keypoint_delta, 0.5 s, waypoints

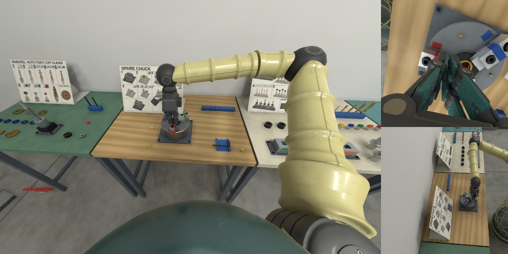R -89 439 490, 0 100 0, 3 0 100, 4. Base. Head -15 45. Camera 1427, 0 71 71, 100 0 0

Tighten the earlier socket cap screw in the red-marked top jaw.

R500499501507500485493500514 B500500500 E501500
